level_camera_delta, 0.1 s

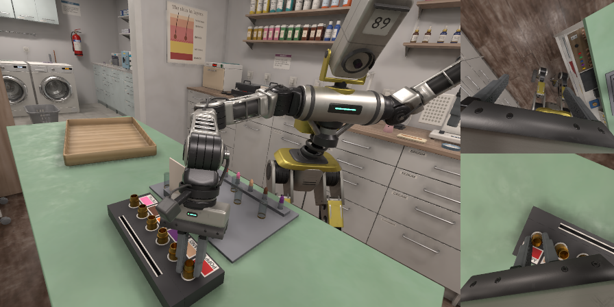R -41 349 313, -5 97 -25, -98 0 19, 21. L 644 93 588, 0 100 0, -100 0 -6, 110. Base. Camera 398, 3 37 93, 100 -9 0

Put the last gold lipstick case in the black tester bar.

R500501500500500500515 L500500500 B500500500
